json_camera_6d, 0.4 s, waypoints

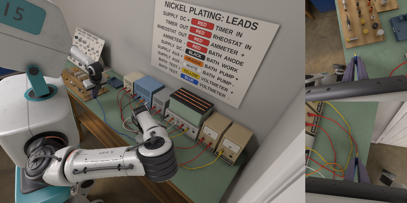R 23 248 849, 26 77 58, -63 59 -50, 10. L -373 -35 1124, -30 53 79, 73 -40 55, 11. Base. Camera 778, 7 -78 -63
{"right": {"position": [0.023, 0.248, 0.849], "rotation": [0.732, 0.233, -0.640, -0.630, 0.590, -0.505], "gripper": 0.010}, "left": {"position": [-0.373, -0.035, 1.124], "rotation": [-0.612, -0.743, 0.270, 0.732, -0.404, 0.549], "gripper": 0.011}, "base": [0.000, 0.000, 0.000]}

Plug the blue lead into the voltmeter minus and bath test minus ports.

{"right": {"position": [0.091, 0.207, 0.834], "rotation": [0.903, -0.018, -0.430, -0.324, 0.629, -0.707], "gripper": 0.000}, "left": {"position": [-0.240, -0.072, 1.040], "rotation": [-0.412, -0.802, 0.433, 0.903, -0.295, 0.313], "gripper": 0.000}, "base": [0.000, 0.000, 0.000]}
